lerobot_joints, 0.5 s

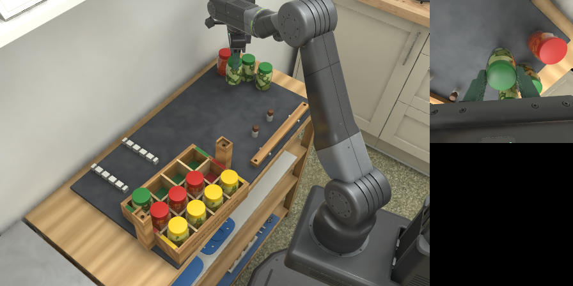R joints 32 47 59 0 74 -61, 547 -385 143, 0 0 -100, 48 -88 0, 47. Torso joints 426. Base. Camera 158 679 1056, 25 -59 -77, -91 -42 3
{"j1.pos": 32.3, "j2.pos": 47.3, "j3.pos": 58.5, "j4.pos": 0.1, "j5.pos": 74.2, "j6.pos": -61.1, "grip.pos": 43, "t1.pos": 426.0, "forward.pos": 0.0, "left.pos": 0.0, "turn_left.pos": 0.0}

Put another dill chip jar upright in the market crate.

{"j1.pos": 24.4, "j2.pos": 37.7, "j3.pos": 65.6, "j4.pos": 0.1, "j5.pos": 76.7, "j6.pos": -53.2, "grip.pos": 34, "t1.pos": 426.1, "forward.pos": 0.0, "left.pos": 0.1, "turn_left.pos": 0.0}
